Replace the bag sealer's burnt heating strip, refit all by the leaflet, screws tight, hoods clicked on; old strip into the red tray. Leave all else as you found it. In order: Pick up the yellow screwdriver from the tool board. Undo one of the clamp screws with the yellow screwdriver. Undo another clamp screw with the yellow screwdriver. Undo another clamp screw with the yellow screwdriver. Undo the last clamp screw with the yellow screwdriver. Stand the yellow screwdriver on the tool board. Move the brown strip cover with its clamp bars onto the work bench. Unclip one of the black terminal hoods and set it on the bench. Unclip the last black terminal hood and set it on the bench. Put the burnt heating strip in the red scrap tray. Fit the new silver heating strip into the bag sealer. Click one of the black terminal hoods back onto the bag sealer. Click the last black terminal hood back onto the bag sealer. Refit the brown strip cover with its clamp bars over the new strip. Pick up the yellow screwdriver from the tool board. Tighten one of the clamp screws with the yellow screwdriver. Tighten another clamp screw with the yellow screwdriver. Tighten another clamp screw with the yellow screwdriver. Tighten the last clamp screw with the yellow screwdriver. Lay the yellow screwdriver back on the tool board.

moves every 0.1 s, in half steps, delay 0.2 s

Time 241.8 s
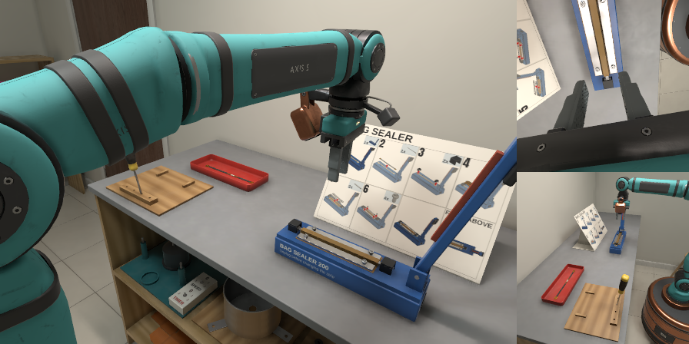C524 R536567399501600500446501416038

R359496564504464495520
R357498564504462495500
R356500565503462497500
R357498564503462497500
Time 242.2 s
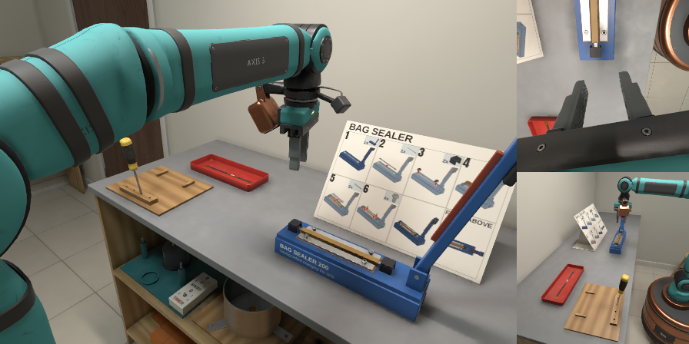C524 R517566408503600502460503408051

R357498565503462497500
R356498565503462497500
R357498565503462497500
R357500565501462496500
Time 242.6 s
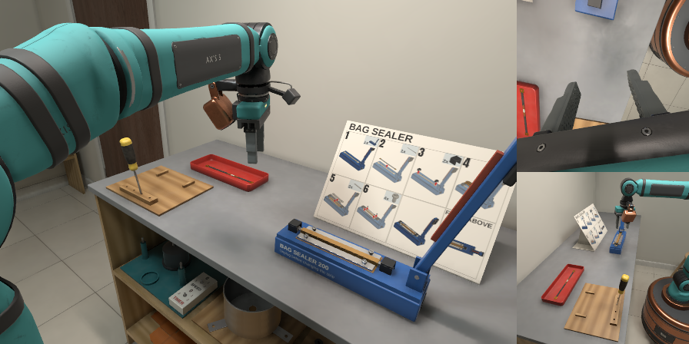C524 R491566420506600504483505402058

R357500565502462496500
R356500565502462496500
R357498565502462496500
R357498566502462496500
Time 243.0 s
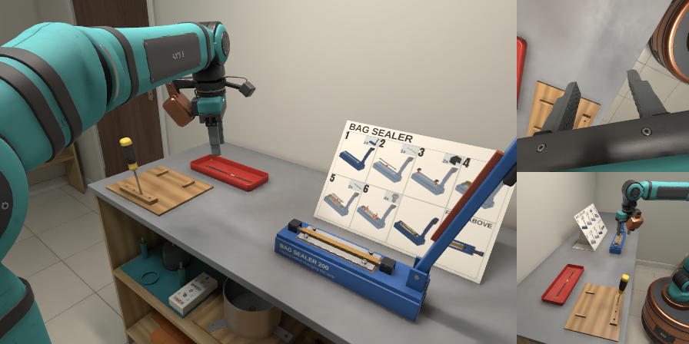C524 R468566431508600506504505400058

R357498564501462494500
R357500565501462494500
R358498565501462494500
R359500566500462494500
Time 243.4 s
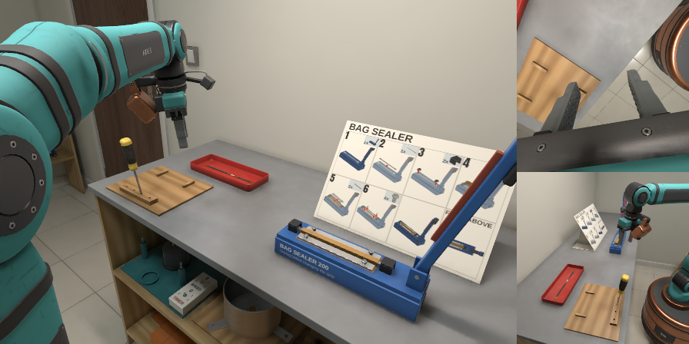C524 R446566441510599508525505403058

R359498566500462494500
R357500566500464496500
R360498565500464496500
R372498559500466496500
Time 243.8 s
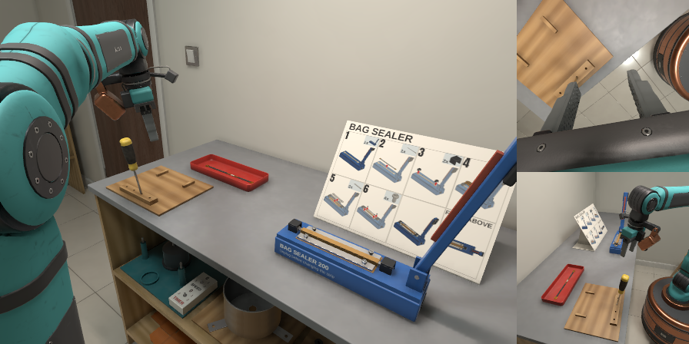C524 R423566452512599510545503411058

R388500552498470495500
R415506536500478496500
R441512525499484497500
R469516512
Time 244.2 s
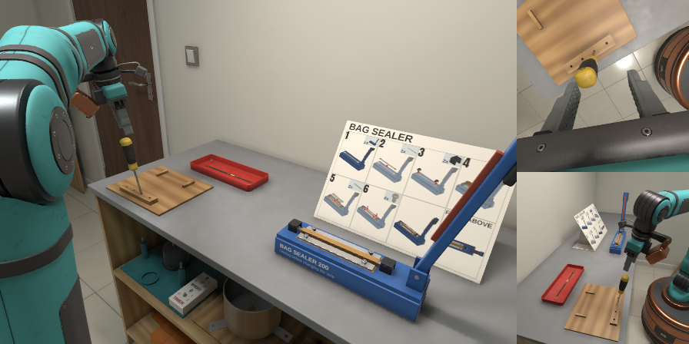C524 R404566461514598511560501420058

R486516505
R497512500
hold
hold
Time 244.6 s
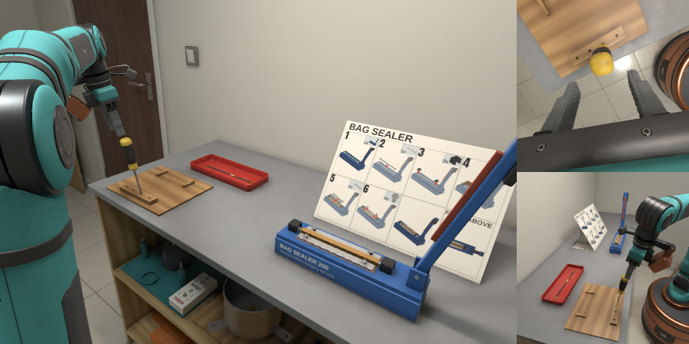C524 R400569463514598512563500422058

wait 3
R503498497
R505498497
hold
R504496495
hold
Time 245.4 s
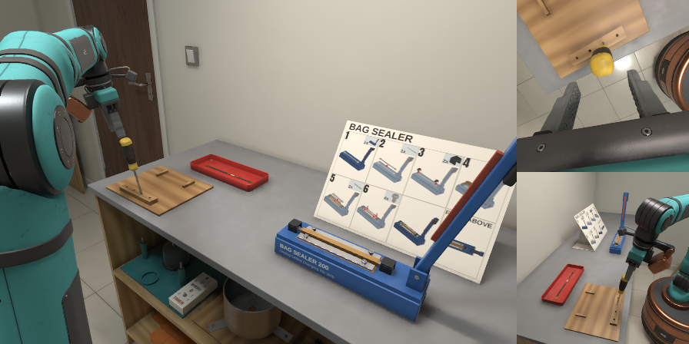C524 R400570463514598512563500422058

hold
R504502501499492502500
R509508505496484502500
R514520509493474502500
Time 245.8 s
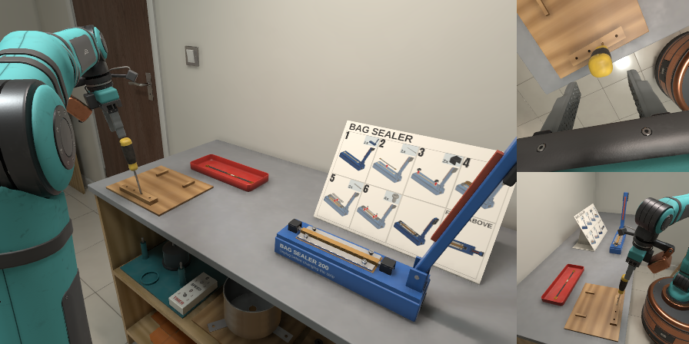C524 R400569463514598512563500423058

R516532512490470502500
R515546511492476503500
R514556509
R511562503
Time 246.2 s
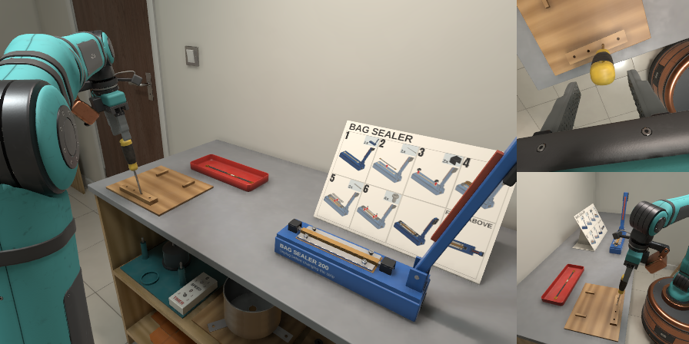C524 R402574465511599509574498433058

R508562503
R507558502
R507548502
R506534500
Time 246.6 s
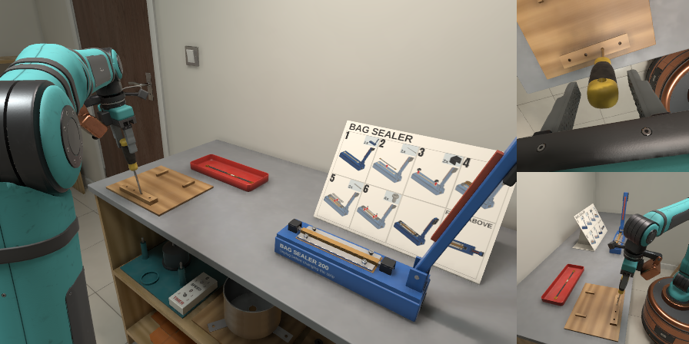C524 R404585466510599508575498434058

R504522499
hold
hold
hold
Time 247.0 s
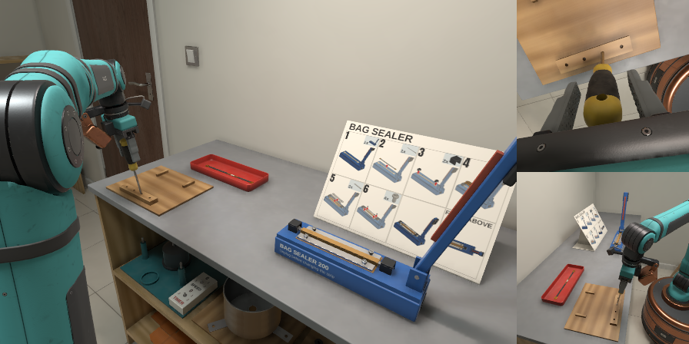C524 R404590466510599508575498434058

R500496497500500500460
R500496497500500500460
R500498497500500500460
R502498499500500500490
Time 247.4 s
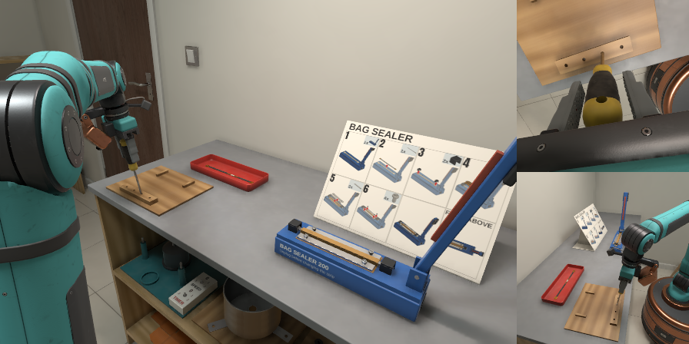C524 R404590466510599508575498434033

R502498499500500500490
R502498499500500500490
hold
hold
hold
